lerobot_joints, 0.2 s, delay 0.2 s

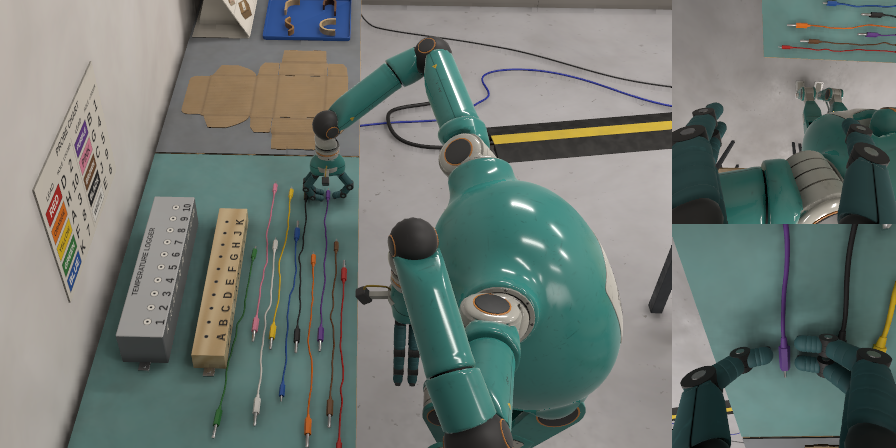R joints 80 106 -82 113 -85 61 -155, 389 -456 3, -1 0 -100, 100 3 -1, 20, tips 0 -19 130, 12 18 130, -12 18 130. L joints 115 106 -32 132 -33 115 -17, 224 291 350, 0 0 -100, 0 -100 0, 126, tips 0 75 145, 12 -74 147, -12 -74 147. Torso joints 413. Base. Camera 305 1176 1449, 3 -73 -69, -100 -4 0
{"right_j1.pos": 79.9, "right_j2.pos": 105.8, "right_j3.pos": -81.7, "right_j4.pos": 113.2, "right_j5.pos": -85.0, "right_j6.pos": 61.1, "right_j7.pos": -155.2, "right_grip.pos": 16, "right_thumb_x.pos": 0.0, "right_thumb_y.pos": -19.5, "right_thumb_z.pos": 129.7, "right_index_x.pos": 11.5, "right_index_y.pos": 18.1, "right_index_z.pos": 130.5, "right_middle_x.pos": -11.5, "right_middle_y.pos": 18.1, "right_middle_z.pos": 130.5, "left_j1.pos": 115.1, "left_j2.pos": 106.5, "left_j3.pos": -32.3, "left_j4.pos": 132.0, "left_j5.pos": -33.0, "left_j6.pos": 115.3, "left_j7.pos": -17.4, "left_grip.pos": 100, "left_thumb_x.pos": 0.0, "left_thumb_y.pos": 75.1, "left_thumb_z.pos": 145.4, "left_index_x.pos": 11.5, "left_index_y.pos": -74.1, "left_index_z.pos": 146.5, "left_middle_x.pos": -11.5, "left_middle_y.pos": -74.1, "left_middle_z.pos": 146.5, "t1.pos": 413.4, "forward.pos": 0.0, "left.pos": 0.0, "turn_left.pos": 0.0}

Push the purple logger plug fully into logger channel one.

{"right_j1.pos": 79.3, "right_j2.pos": 105.3, "right_j3.pos": -82.0, "right_j4.pos": 112.9, "right_j5.pos": -85.6, "right_j6.pos": 60.1, "right_j7.pos": -155.0, "right_grip.pos": 17, "right_thumb_x.pos": 0.0, "right_thumb_y.pos": -17.9, "right_thumb_z.pos": 129.8, "right_index_x.pos": 11.5, "right_index_y.pos": 16.9, "right_index_z.pos": 131.2, "right_middle_x.pos": -11.5, "right_middle_y.pos": 16.9, "right_middle_z.pos": 131.2, "left_j1.pos": 115.2, "left_j2.pos": 106.3, "left_j3.pos": -32.3, "left_j4.pos": 131.9, "left_j5.pos": -33.0, "left_j6.pos": 115.3, "left_j7.pos": -17.3, "left_grip.pos": 100, "left_thumb_x.pos": 0.0, "left_thumb_y.pos": 75.1, "left_thumb_z.pos": 145.4, "left_index_x.pos": 11.5, "left_index_y.pos": -74.1, "left_index_z.pos": 146.5, "left_middle_x.pos": -11.5, "left_middle_y.pos": -74.1, "left_middle_z.pos": 146.5, "t1.pos": 413.3, "forward.pos": 0.0, "left.pos": 0.0, "turn_left.pos": 0.0}
